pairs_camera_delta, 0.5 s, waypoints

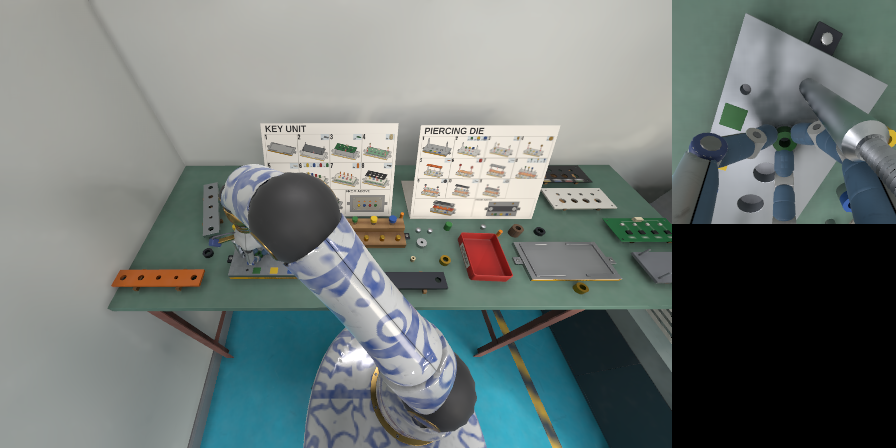R -227 86 752, -6 57 82, 11 -81 58, 14, tips 0 -15 146, 14 7 146, -12 7 146. Base. Camera 687, 0 -61 -79

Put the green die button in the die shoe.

position x=+0 y=+1 z=+1 grip=-14 thumb thumb_x=+1 thumb_y=+16 thumb_z=-8 index index_x=-24 index_y=-13 index_z=-17 middle middle_x=+21 middle_y=-10 middle_z=-13 | base forward=+0 left=+0 turn_left=+0.0
